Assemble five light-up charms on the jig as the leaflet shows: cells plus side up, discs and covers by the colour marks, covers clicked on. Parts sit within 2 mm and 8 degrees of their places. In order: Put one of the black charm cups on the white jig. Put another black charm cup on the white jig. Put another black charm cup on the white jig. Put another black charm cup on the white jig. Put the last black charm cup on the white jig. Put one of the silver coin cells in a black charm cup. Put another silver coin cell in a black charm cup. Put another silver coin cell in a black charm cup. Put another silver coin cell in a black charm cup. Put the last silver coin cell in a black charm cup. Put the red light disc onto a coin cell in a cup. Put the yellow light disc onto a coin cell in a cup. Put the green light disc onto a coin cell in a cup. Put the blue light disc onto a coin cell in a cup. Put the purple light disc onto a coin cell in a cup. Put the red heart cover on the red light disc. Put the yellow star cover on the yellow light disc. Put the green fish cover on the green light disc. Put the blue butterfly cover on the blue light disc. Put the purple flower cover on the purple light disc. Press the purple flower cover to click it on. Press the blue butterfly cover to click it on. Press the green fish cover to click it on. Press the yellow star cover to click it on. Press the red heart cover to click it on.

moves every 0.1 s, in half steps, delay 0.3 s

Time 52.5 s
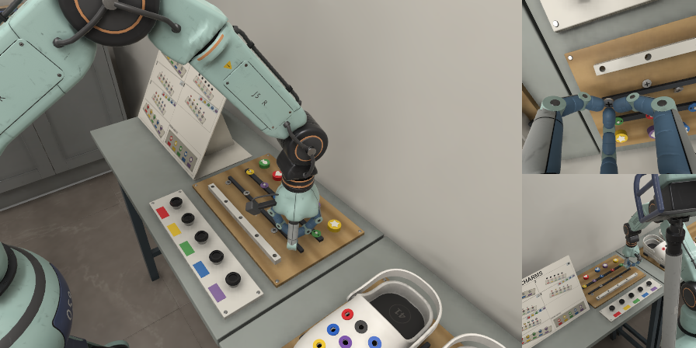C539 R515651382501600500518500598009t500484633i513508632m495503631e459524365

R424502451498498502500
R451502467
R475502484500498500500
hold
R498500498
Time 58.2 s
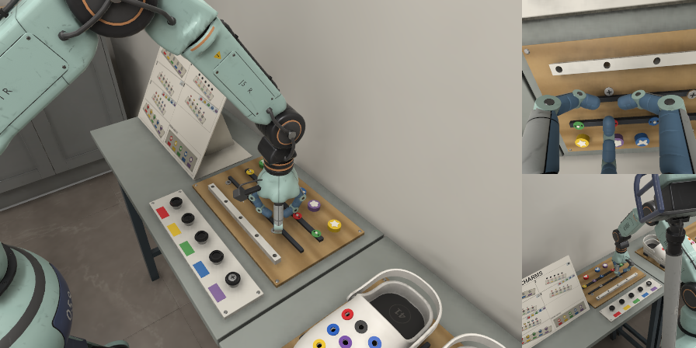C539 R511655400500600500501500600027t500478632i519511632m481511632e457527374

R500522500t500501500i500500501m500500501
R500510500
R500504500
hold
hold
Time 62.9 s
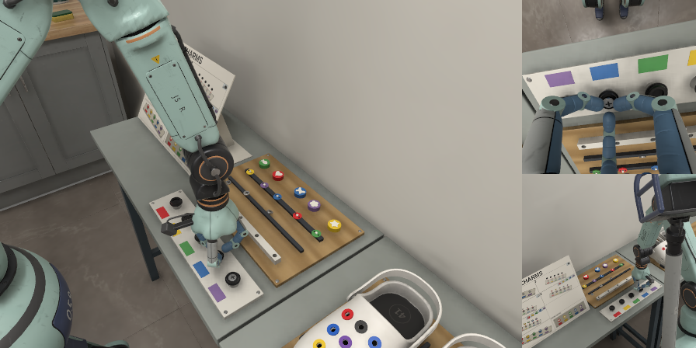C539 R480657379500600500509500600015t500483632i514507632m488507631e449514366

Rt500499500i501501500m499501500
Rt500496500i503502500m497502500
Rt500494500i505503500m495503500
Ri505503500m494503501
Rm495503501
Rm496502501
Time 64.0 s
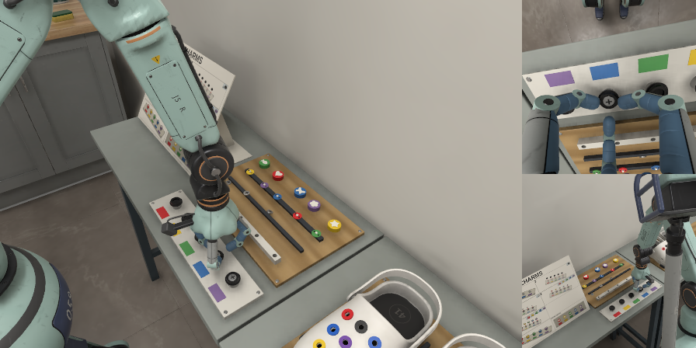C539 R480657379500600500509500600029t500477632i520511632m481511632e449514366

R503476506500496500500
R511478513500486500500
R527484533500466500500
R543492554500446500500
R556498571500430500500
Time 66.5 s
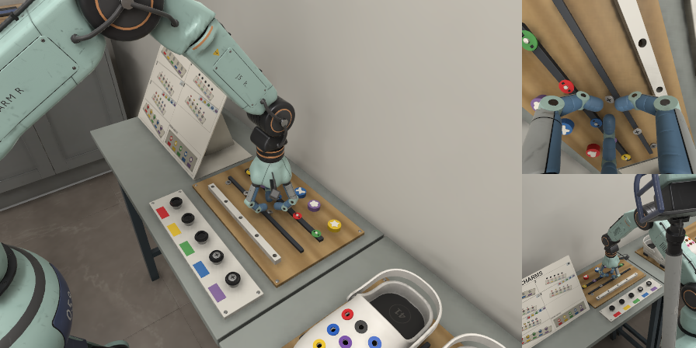C539 R507659414500600499409501542019t500482631i515508632m485509631e457532382

R504502502
R506500505i499499500
R506500505502500500500t500500501i501500501m499500501
R506498505
R506498503
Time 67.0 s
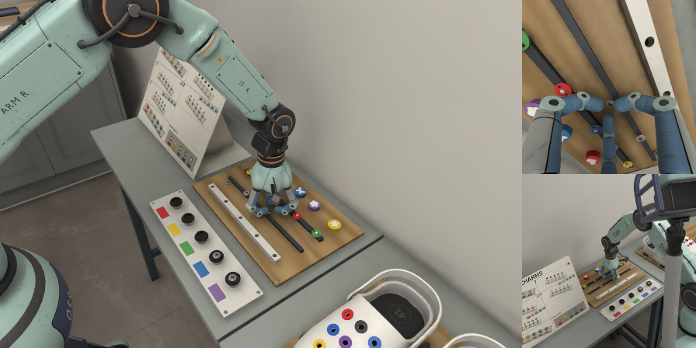C539 R507660414500600499409501542017t500483632i514508632m486508631e457533383

hold
hold
R496500498
R492500495
R489496493
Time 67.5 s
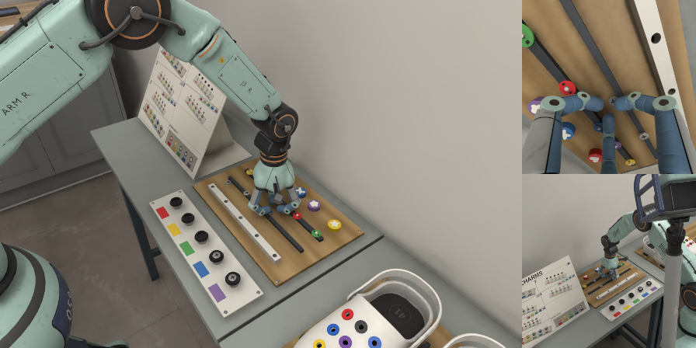C539 R509660415500600500409500542018t500483632i515508632m485508632e458534383

R489490493
R491486493
R493486493
R494492495
hold
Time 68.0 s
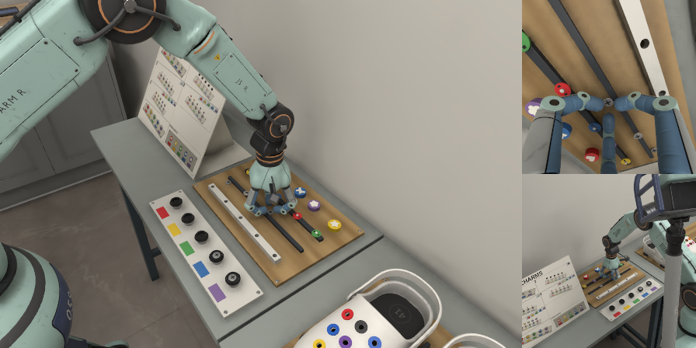C539 R506659413500600500409500542018t500483632i515508632m485508632e457532382

hold
hold
R500502500t500494500i505503500m495503500
R500506500
R500514500
R500518498
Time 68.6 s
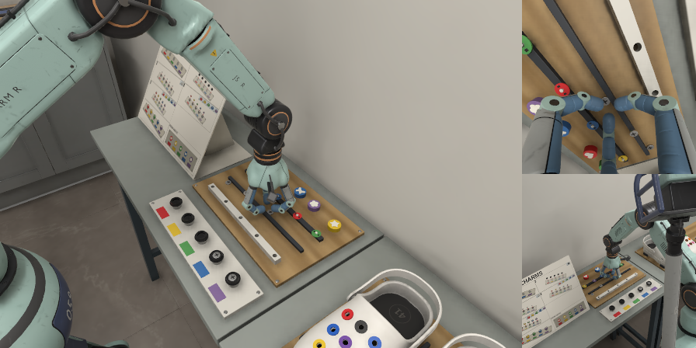C539 R505657412500600500409500542020t500482633i516509632m484509632e456530381

R500520498
R500518500
R500514500
hold
R500502500
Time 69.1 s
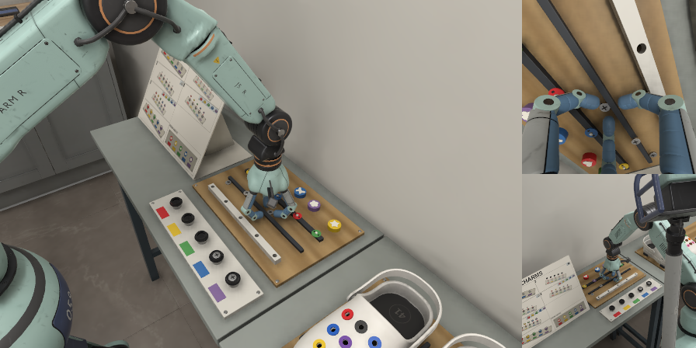C539 R505662412500600500409500542029t500477632i520511632m480511632e457533382

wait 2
Rt500505501i496498501m504498501
hold
Rt500505500i496498500m504498500
Rt500504500i496497500m504498500
Rt500504500i496497500m504498500
Ri498499500m504498500
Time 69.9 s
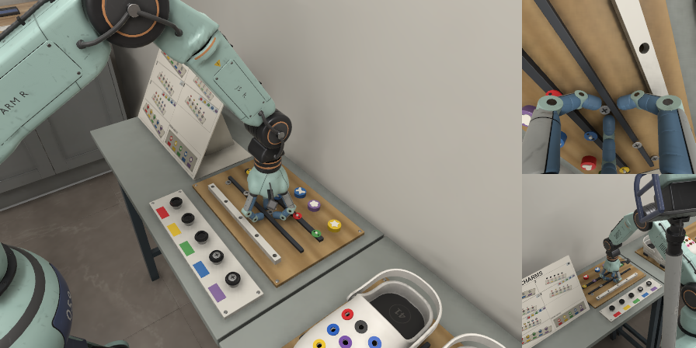C539 R505662412500600500409500542022t500481633i517510633m484509633e457533382

Rt500499500m501500500
Rt500501498i496498497m503498497
hold
R502500502m503498498
R504496502
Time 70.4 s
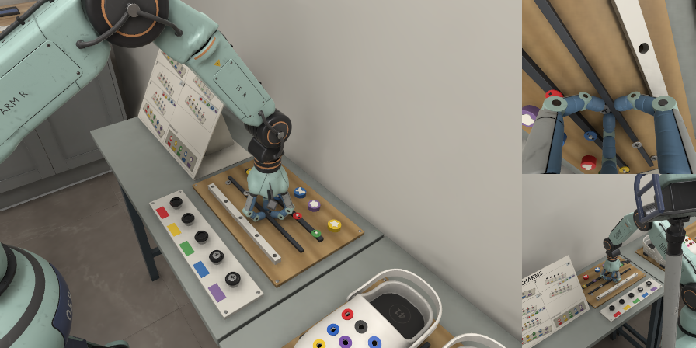C539 R505662412500600500409500542016t500484633i515508633m486508633e457533382

R504492502m502498499
R504482502
R502468502
R498458500
R492456495i499499500
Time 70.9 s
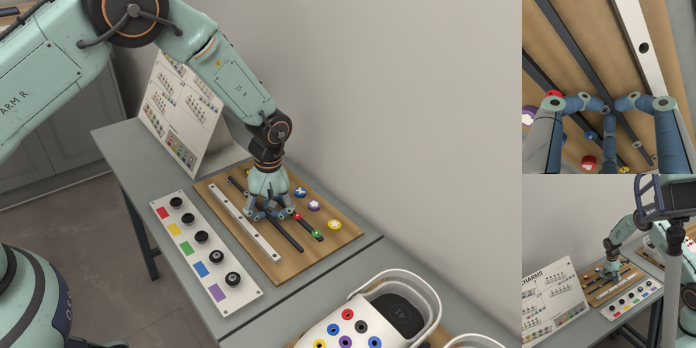C539 R506662412500600500409500542016t500484632i514508632m487508632e457532382

R477464488500502500500m501498500
R456478478
R435490466500502500500m501497499
R422496459
R416500456500504502500
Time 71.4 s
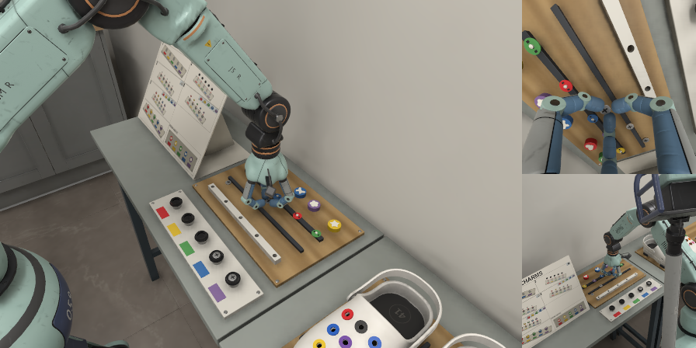C539 R504652411500600500410500543013t500484632i511506631m487508632e453525379

R412502454
R418502456500504500500
R427502461
R446502471
R469502485
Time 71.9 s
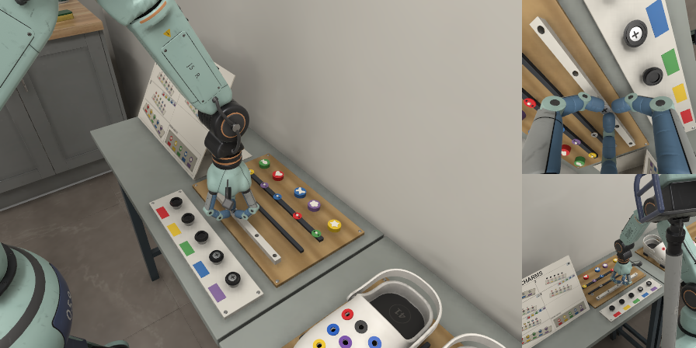C539 R481651399500600501411500545013t500484632i511506631m487508633e443512374

R486502495
hold
R500500500
hold
hold
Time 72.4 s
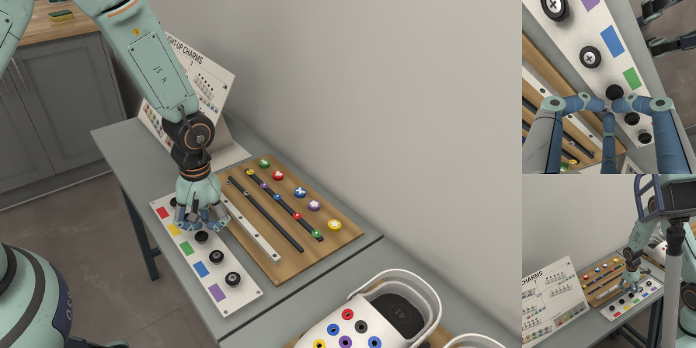C539 R471651393501600501411500546013t500484632i511506631m487508633e440509372

R494502495
R487506491
R483514488
R485520491
R491520493
R498518498
R500512500
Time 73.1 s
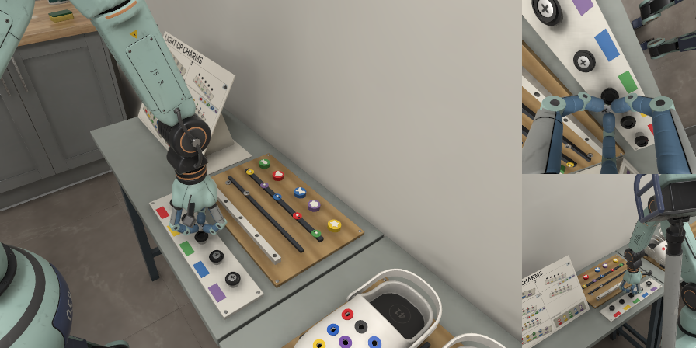C539 R468653392501600501411500546013t500484632i511506631m487508633e440510373

R500506500
R500502500
hold
hold
Rt500501500m501499499
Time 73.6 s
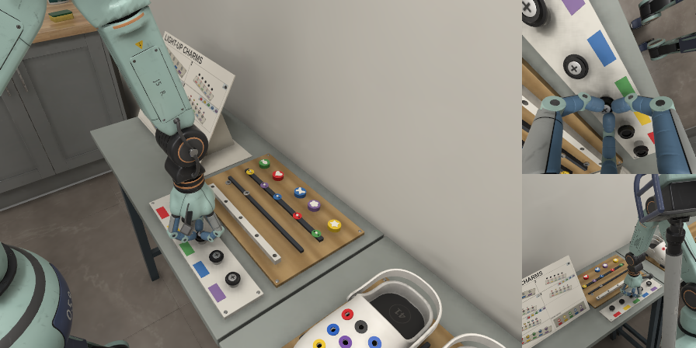C539 R467657391500600501411500546013t500484632i511506631m487508633e443512374

Rt500500501m501500500
Rt500498500i502501500m498501500
Rt500496499i504502500m496502500
Rt500493500i507504501m493504500
Rt500495500i507504501m495503500
Ri505503501
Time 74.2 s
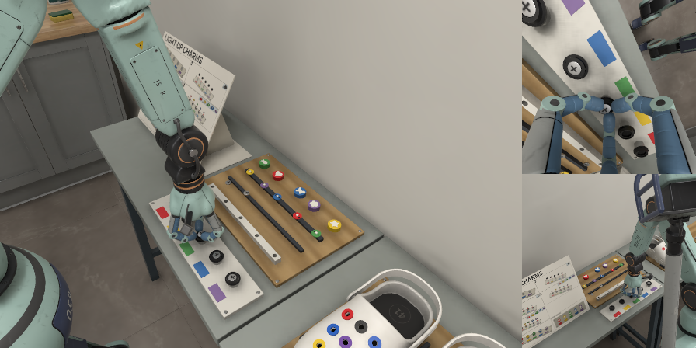C539 R467657391501600501411500546015t500483632i512507631m486508633e443512374

hold
Rt500500501i501501501
Rt500500501
hold
R500496500
R500490500
R500484500
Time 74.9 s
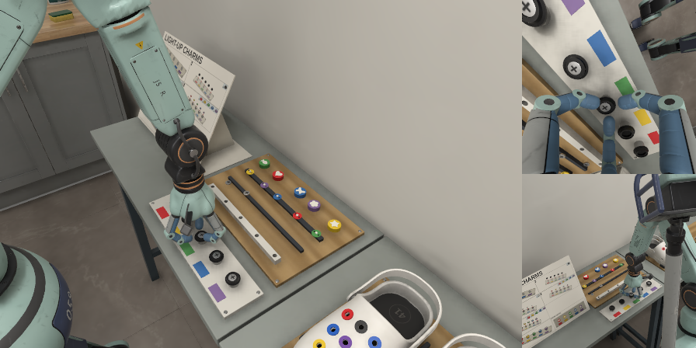C539 R467657391501600501411500546029t500477633i520511633m480511633e443512374

R502478502
R505476509
R516480526
R530488547
R542496566498498502500
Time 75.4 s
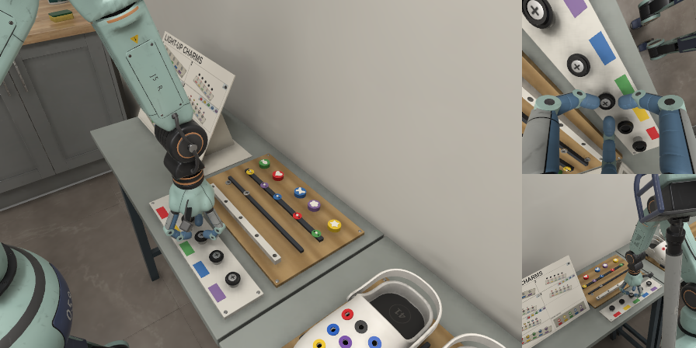C539 R467654391501600501411500546029t500477633i520511633m480511633e440510373

R553500579
R558500586500496500500
R558500588
R554500585502496498500
R547500573
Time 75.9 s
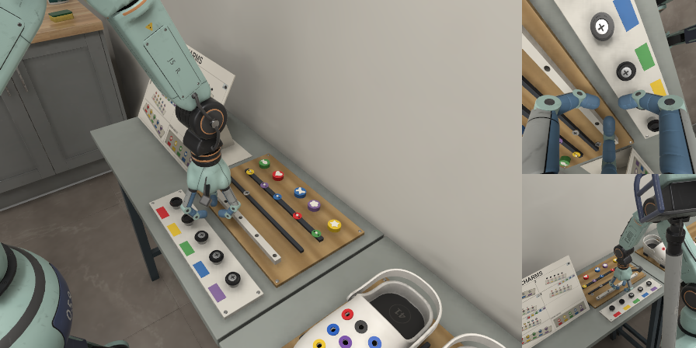C539 R476651405500600499411500545029t500477633i520511633m480511633e441513378

R535500554
R521500532
R509500515
R504500504
hold
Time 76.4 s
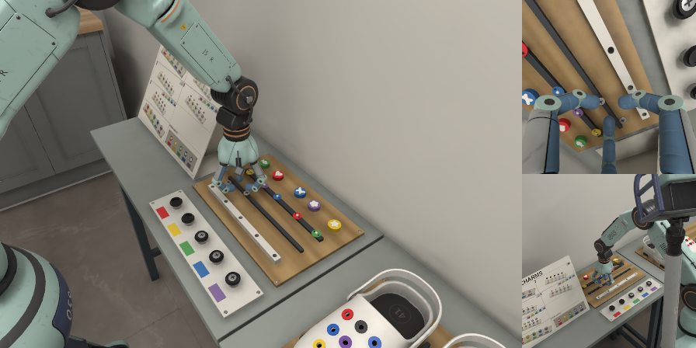C539 R490651427500600500410500543029t500477633i520511633m480511633e446524388

hold
hold
R500504498t500502499i498499499m502499499
R500512498t500503498i496498498m504498498
R500524500t500501499i498499499m502499499
R500532500t500502499i497498498m503498498
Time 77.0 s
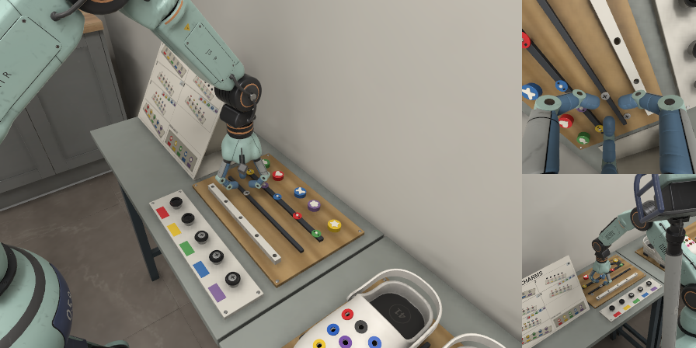C539 R491651428500600500410500543029t500477633i520511633m480511633e446524388

R500536500t500500501i501501501m499500501
R500534500
R500522500500498500500t500499501
R498510500i501500501
R500504500500500500500
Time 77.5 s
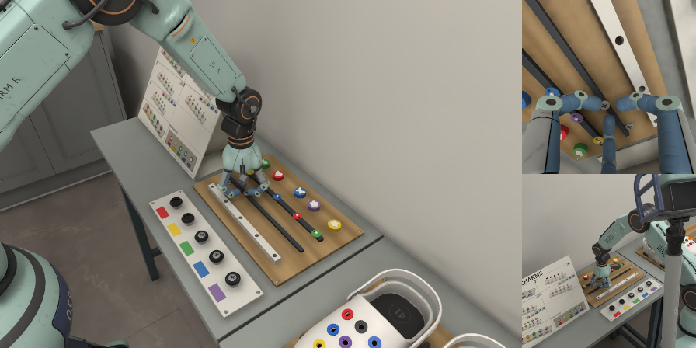C539 R491659428500600500410500543024t500480632i517510632m483510632e449529390

hold
R500502500
hold
Rt500505500i496498500m504498500
hold
Ri496498500
Rt500503501i496497500m504498501
Rt500498501i496497500m499500501
